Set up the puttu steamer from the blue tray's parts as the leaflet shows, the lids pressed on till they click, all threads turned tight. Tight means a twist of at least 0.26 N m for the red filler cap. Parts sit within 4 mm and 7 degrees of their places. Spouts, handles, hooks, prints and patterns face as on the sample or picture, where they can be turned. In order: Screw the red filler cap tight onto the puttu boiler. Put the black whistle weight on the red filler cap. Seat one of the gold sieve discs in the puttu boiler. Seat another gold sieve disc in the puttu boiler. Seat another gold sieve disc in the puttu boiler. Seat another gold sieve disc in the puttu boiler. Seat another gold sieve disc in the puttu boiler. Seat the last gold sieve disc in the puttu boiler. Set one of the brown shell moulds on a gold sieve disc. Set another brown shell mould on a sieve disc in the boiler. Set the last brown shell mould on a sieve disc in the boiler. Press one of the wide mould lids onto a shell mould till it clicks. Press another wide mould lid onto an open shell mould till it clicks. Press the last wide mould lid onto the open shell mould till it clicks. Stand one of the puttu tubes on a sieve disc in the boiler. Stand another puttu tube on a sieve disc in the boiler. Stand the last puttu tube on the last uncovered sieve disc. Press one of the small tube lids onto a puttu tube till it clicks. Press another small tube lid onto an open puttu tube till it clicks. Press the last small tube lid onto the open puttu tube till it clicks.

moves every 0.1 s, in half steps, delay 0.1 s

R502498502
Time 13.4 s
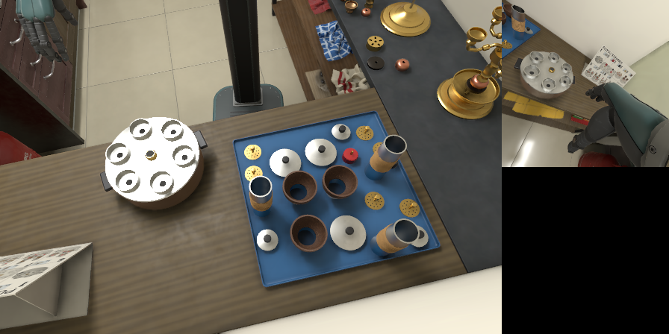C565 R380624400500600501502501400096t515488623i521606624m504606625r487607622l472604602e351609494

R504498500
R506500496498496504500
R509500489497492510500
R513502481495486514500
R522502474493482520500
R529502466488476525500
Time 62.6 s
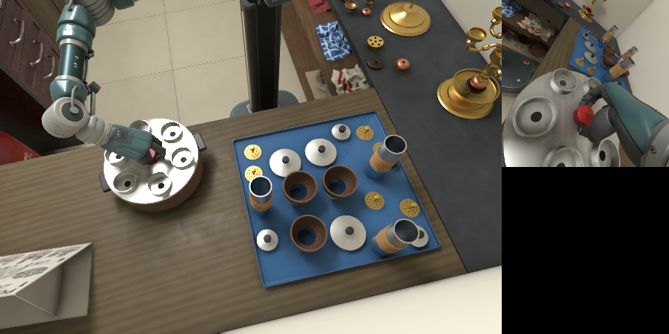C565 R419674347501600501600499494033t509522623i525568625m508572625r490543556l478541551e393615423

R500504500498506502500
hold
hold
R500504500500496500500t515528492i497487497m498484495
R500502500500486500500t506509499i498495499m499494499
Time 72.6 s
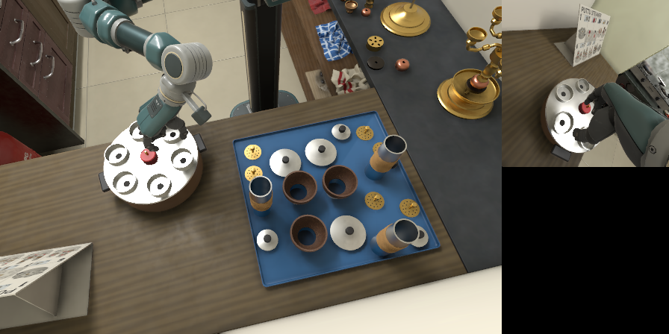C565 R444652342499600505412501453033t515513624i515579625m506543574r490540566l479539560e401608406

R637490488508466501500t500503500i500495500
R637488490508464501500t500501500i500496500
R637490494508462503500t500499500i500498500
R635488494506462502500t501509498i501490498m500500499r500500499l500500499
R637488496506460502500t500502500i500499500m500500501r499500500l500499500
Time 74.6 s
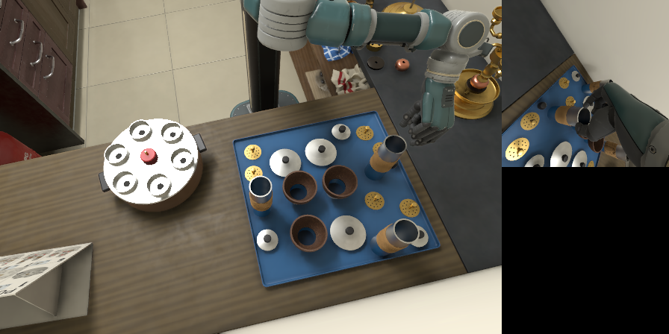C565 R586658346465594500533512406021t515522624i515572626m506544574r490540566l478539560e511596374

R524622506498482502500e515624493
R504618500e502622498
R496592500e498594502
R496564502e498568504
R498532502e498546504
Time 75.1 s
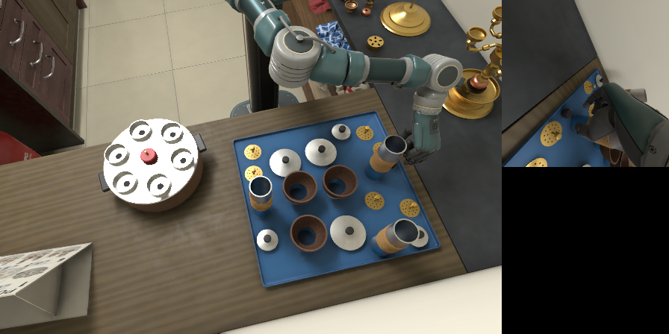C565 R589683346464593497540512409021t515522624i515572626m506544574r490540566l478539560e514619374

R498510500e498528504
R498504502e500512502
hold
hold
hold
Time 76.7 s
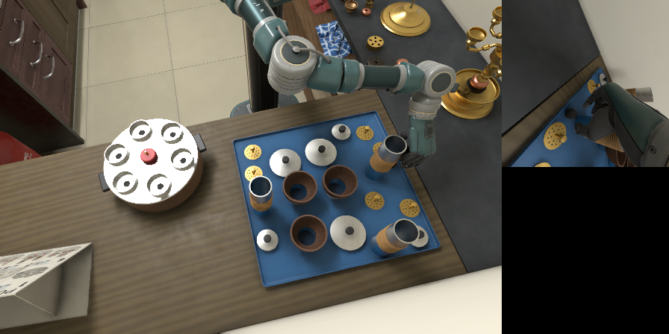C565 R589687346464593496540512409021t515522624i515572626m506544574r490540566l478539560e513626374

R502532502498500502500
R500528502
R500524502
R498520502
R500512502
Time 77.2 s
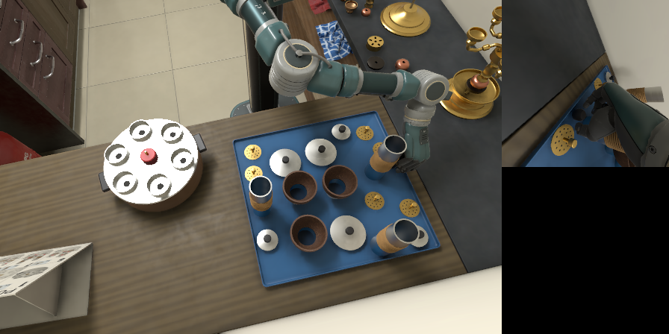C565 R588695346464593496540511409021t515522624i515572626m506544574r490540566l478539560e514630376

hold
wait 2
Rt500505500i500494500
R500500502
R500502502t500505500i500494500
Rt500504500i500494500
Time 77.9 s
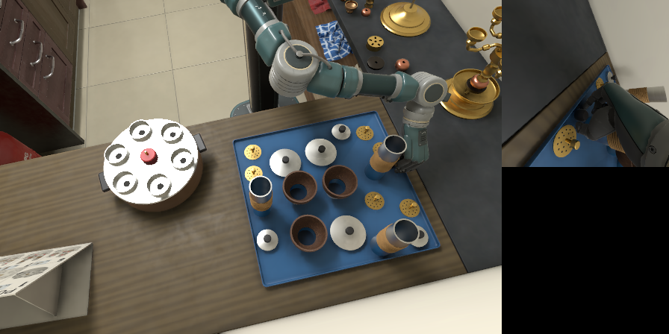C565 R589696346464593496540511409014t515526624i515567626m506544574r490540566l478539560e514630376

Rt500504500i500494500
R500500502t500502500i500496499
R500496502t501507498i501492497m500500498r500500499l501500498
R500490502t501513496i502488496m500500497r500500497
R500474502t501508498i501493498l501500497
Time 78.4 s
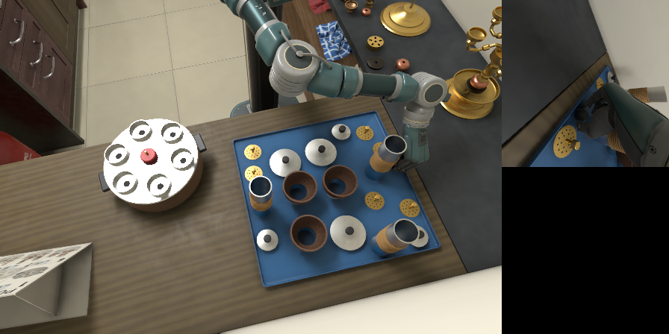C565 R589696346464593496540511409012t515527625i515564626m506544574r490540566l478539560e514630376

R500456502t501506499i501495499m500500497r500500497
R500426502m500500497r500500497l501500497
R500402502t501507498i501492498m500500497r500500497
R502380502t500509497i501491497m500500497r500500497l500500498e499444492
R502372502t500510497i501489497m500500497r500501497l500500498e500444496
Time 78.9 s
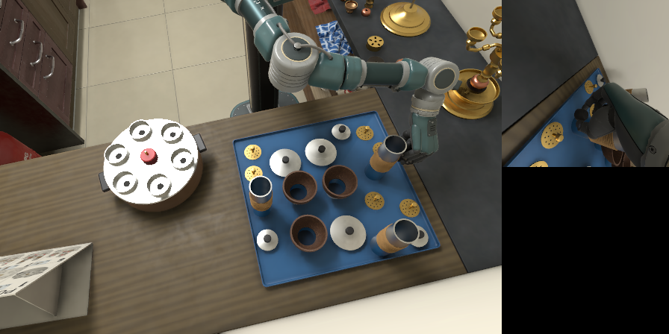C565 R589681346464593496540511409011t515528624i516564626m506544569r490540561l479539555e513622374

R500368502t501512497i502488496m500500497l500501498
R494370502500502500500t501513497i502487496m500500497r500501498l500501498e498422500
R470378498500506500500t501514497i502486496m500500497e480414497
R444388492500510500500r500501499l500501499e457428489
R411416485500512500500m500501498l500501499e429452479
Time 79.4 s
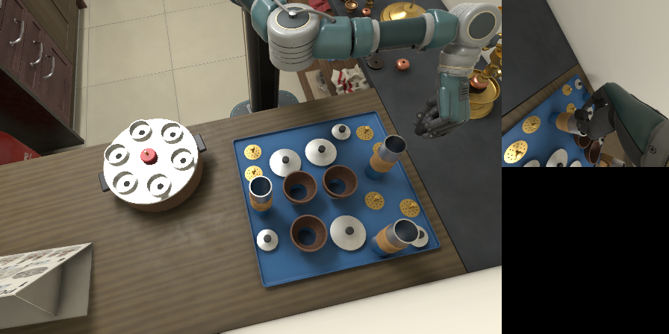C565 R587647346464593496538511408011t515528624i516564625m506544564r490541557l479540552e511603373

R391444480500512500500r499501499e406454475
R377474479500512502500e391468476
R373488483502512502500e387468484
R371504486502514500500r500501499l500501499e380478491
R372510489500514500500
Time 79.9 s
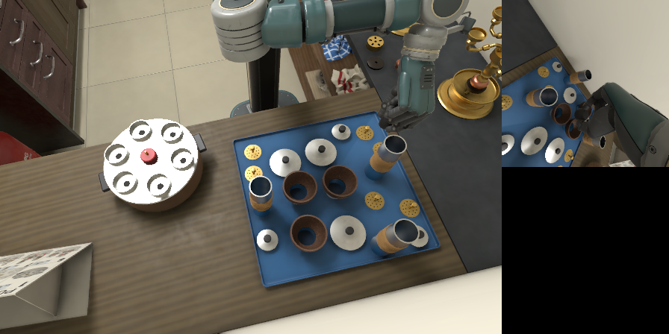C565 R555634340464593501527511404011t515529624i515564626m506545562r490542556l478541551e479590367

R374516491500514502500
R374518491500514502500
R374518493500516500500
R374518495502516500500t501511497i502488496r500501500
R374518499502514502500t501509497i501490497
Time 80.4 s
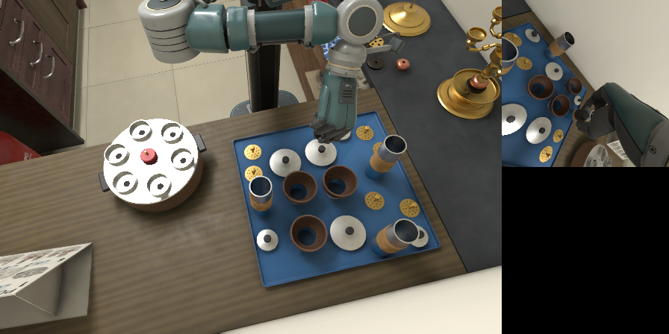C565 R524638338465594504516511402011t515529624i515564626m506545562r490543556l478542551e454593369

R374518501500514502500t501511497i501488496
R373518503500514502500t502513496i502487496
R373518503500514500500i502486496
R373518505500514500500t501514496
R373518507500514502500
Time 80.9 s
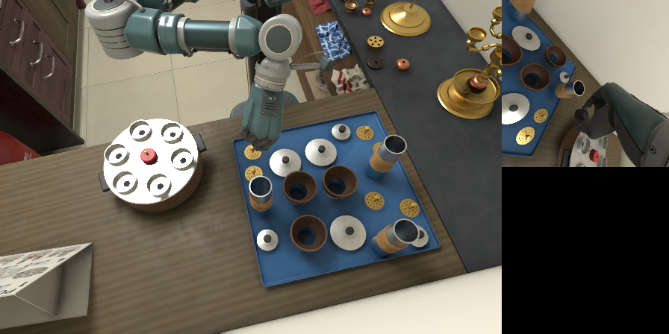C565 R486644338466593510501511401011t515529624i515564625m506545562r490543556l478542551e420601384

R375518509500514502500
R375516509500514500500
R375516513500512500500
R375516515500512502500
R374518517500512502500
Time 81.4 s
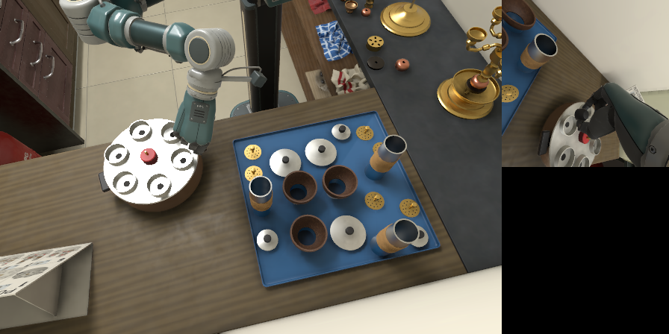C565 R456648340467593514490511401011t515529624i515564625m506545562r490543556l478542551e404608402

R376518517500510500500
R384520518500510500500
R401526515500508500500
R433534511500506502500
R463534507500504502500
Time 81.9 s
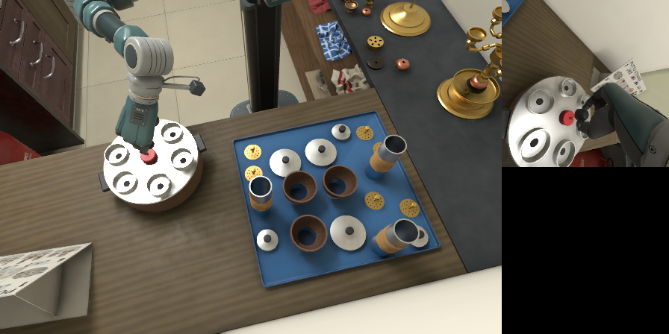C565 R424654344469593517481512403011t515529624i515564625m506545562r490543556l478542551e393614425

R488524505
R498510502t501508498i502490497
Rt500505499i501494498m500500501
Rr500499501l501499501
Rm500499502
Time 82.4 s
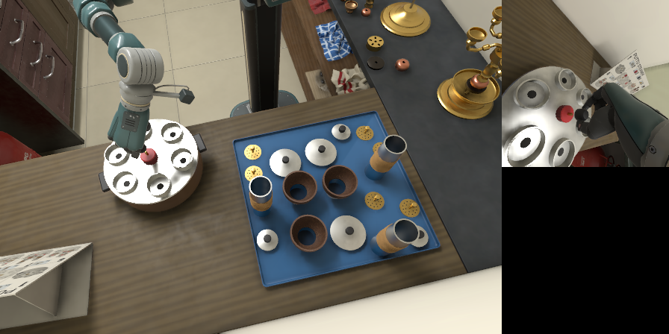C565 R419660345468593518479512403011t515528624i515564625m506545563r490543556l478542551e392614428

Rr500499502l501499502
hold
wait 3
R504498502
hold
hold
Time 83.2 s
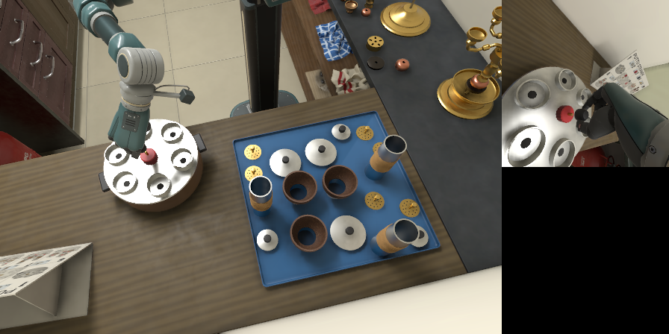C565 R419660345468593518479512403011t515528624i515564625m506544564r490542558l479541553e392614428

hold
R502504504498500498500
R502508506
R501510508496500498500
R502510506e497508514
R502506504e500512506
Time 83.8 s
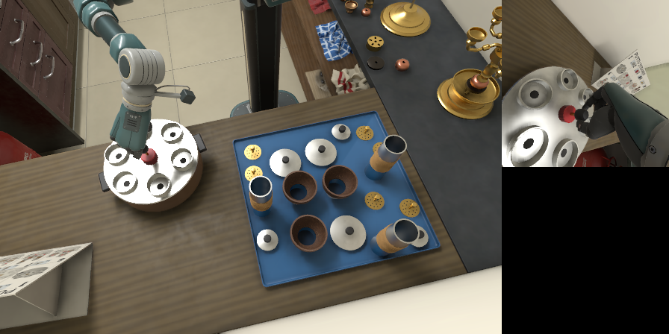C565 R420662345470594516480510403011t515528624i515564625m506544564r490542558l479541553e392615429

R502502502t501507499m500500501e500502500
Rt501508498i501492498m500501500r500500499l500500499e500500502
Rt501510498i501490498r500501499
Rt501511497i502489497m500501499r500501498l500501499
Rt501512497i502487496m500500499l500501499
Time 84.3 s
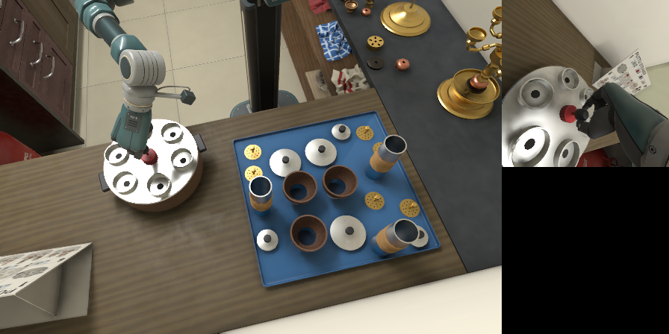C565 R420663345470594516480510403011t515529624i515564625m506545564r490543557l478541552e391616430

Rt501513496i502485495
R500500502i502486496m500500499
R500504502
R500504502
R502506502
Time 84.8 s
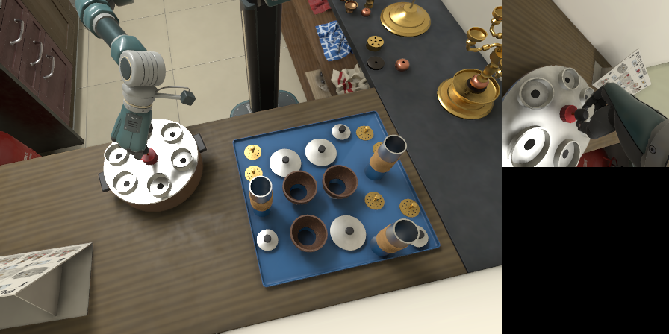C565 R419664345470594516480510403011t515529624i515564625m506545563r490543556l478542551e391616430

R502512502
R502518502
R502518502
R502516502
R502508502
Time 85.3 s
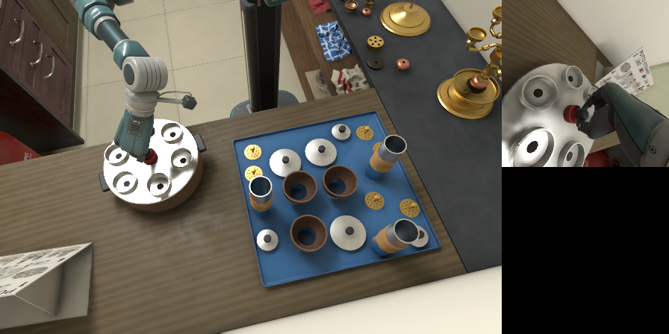C565 R419668345470594516480510403010t515529624i516564625m506545563r490543556l478542551e391616430

hold
hold
R502498502t501507498i501493498
R502496502t500499500i500499500
Ri500501500
R502494502t500499500i500502500
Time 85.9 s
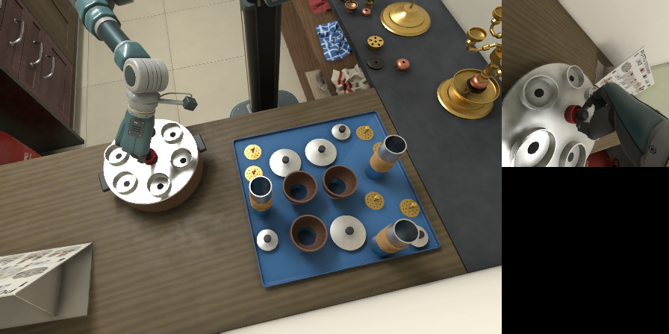C565 R419668345470594516480510403013t515527624i515565626m506545563r490543556l478542551e391615430

R502492502t500499500i500502500
R502490502t500497500i500502500
R502480502t500495500i500505500m500499504r500499502l501498502
R504466500500500498500m500499506r500498506l500499503
R525450492498498496500m500500506r500499505l500498506
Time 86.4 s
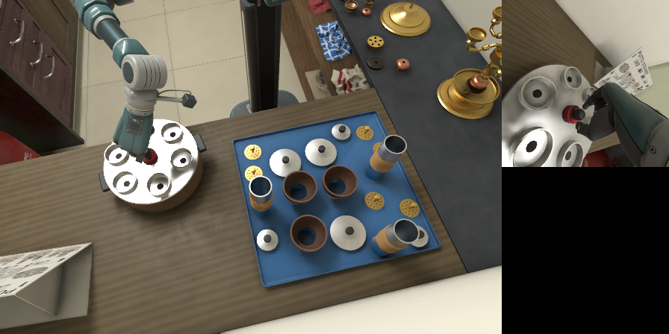C565 R420665345470594516480510403019t515523624i515570626m506544565r490542557l478541552e391615430

R550444480496496494500m500500506r500499503l500500504
R578464470497496492500m500500505r500500502l500500502
R595492467495494490500m500500502r500500502l500500502
R602514471495494488500m500500502r500500502
R602524479495492488500r500500502
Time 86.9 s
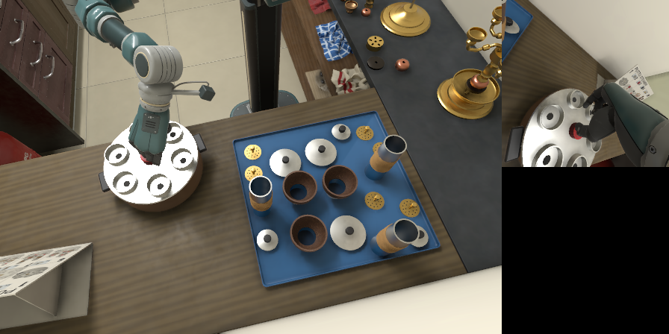C565 R437657338477597511484508402021t515522624i515572626m506544572r490541563l478540558e395613419

R603526490493492485500r500500502l501500501
R604524498493492485500m500500501
R604526506495492486500r500499501
R604528510495492488500r500499501l500499501e532494452
R601534517495494488500e533494454
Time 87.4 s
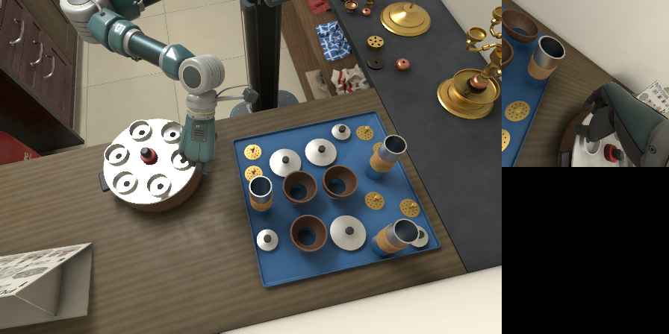C565 R465665336488599506492505400021t515522624i515572626m506544574r490540565l479540559e402611405

R597542521495494488500e533498454
R584554524495494488500
R568562523497494490500
R543560517499494492500
R521548512498496494500
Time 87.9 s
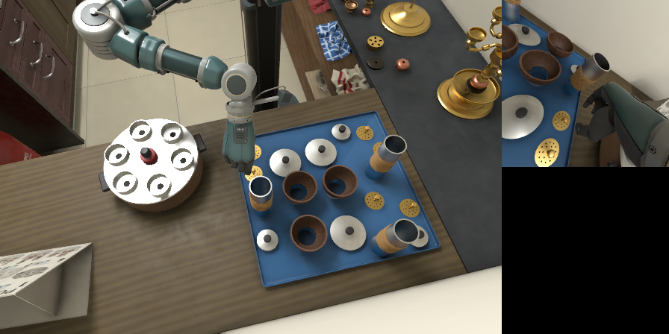C565 R488680341498600502498502400021t515522624i515572626m506544574r490540566l478539560e412613391

R506528506
R504512504
hold
hold
hold
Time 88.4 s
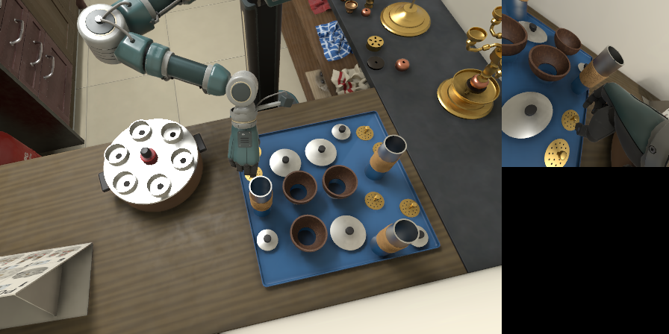C565 R489684341500600501499501400021t515522624i515572626m506544574r490540566l478539560e412614391

R500512502t500504501i499495500
R500524502498500500500
R502530504t500504500
R502526504t501504499i501495499
R500522502t500502500i500499500
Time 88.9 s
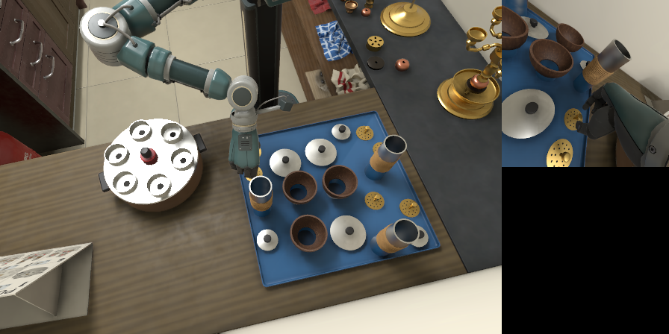C565 R489690341500600501499501400013t515527624i515567626m506544574r490540566l478539560e413616390

R500516502
R502508502
R502502502
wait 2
R500500502t500506500i501493500
R502502502
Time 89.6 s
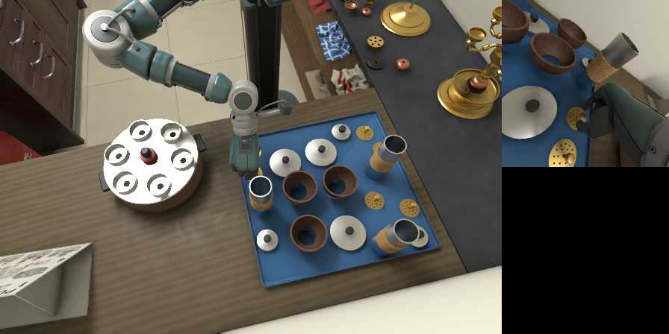C565 R489692341500600501499501400013t515527625i515566626m506544574r490540566l478539560e413617390

Rt500506500i501493500
R502500502t500506500i501493500
Rt500505500i500494500
R500498504t500504498i500495498
R500496504t501510496i502489495m500500498r500500498l501501498
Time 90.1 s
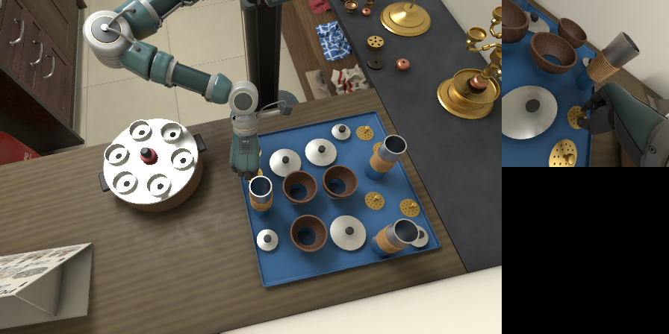C565 R489692341500600501499501400002t515534625i516558627m506544574r490540566l478539560e414617390

R500490502t502516494i503484493m500500497r500500497
R502474502t502518493i503483493m500500497l501500497
R498456502500502500500t502518494m500500497r500500497l500500497
R486428499500508500500m500500497r500500497
R468406494500514500500t502517494m500500497r500500497l500500498
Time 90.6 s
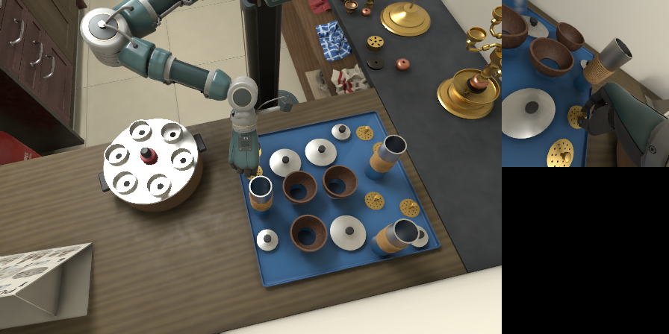C565 R488688341500600501498501400001t515535624i516557625m506544571r490540563l479539556e412615391

R440400492500516500500m500500497r500500497l501501498
R415408488500518502500
R395424488500520502500m500500497r500501497l500501498
R386438490500520500500
R378452493500522500500m500500497r499501498l500500498
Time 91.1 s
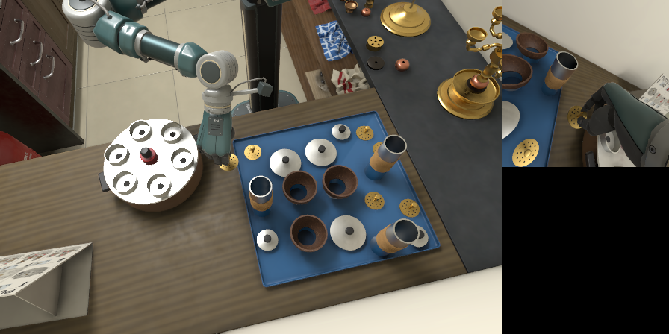C565 R471664338500600501483500401001t515535624i516557625m507544566r491540558l479541553e402611404

R374462497500522500500
R373470503500522500500e470516578
R371474509500524500500m500501499r500502499l500501499e474522576
R370478517500524502500e481520573
R372480523500524502500e485518569
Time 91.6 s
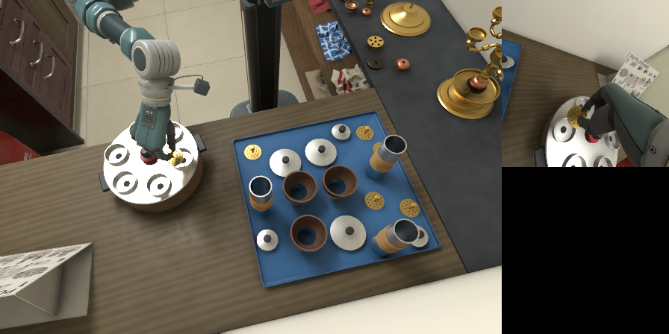C565 R437655338501600501464501407001t515535624i516557625m507545564r490541556l479541551e393614425

R374486529500522500500e489518567
R375494533500520500500e491516568
R391514534500518502500e493516566
R411536532500516502500e498516552
R446546522500512500500e499510536
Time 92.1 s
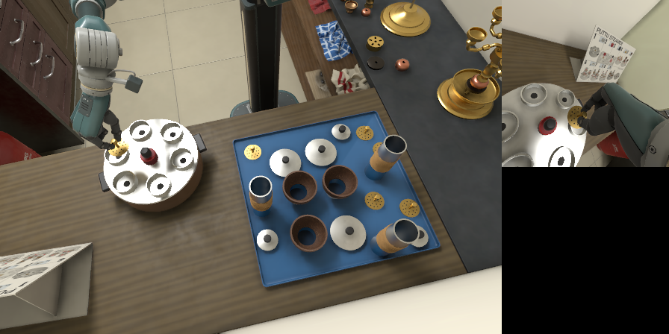C565 R404653345501600501446501416001t515535624i516557625m507545563r490543556l478542551e390619443

R475544510500508500500
R494528504
R500510500
hold
R504500500
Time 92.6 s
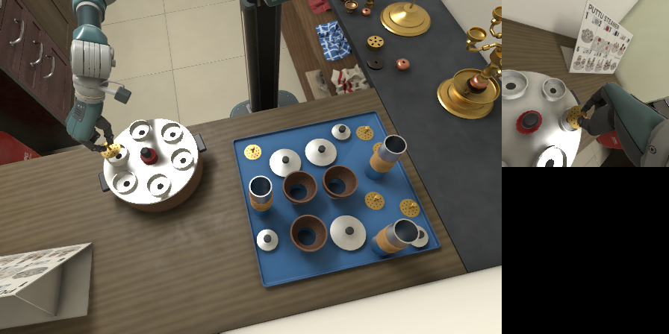C565 R396662348501600501441501419001t515535624i516557625m507545563r490543556l478542551e390620448

hold
hold
R502498502
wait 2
R502502502500500496500
R502506502503500492500
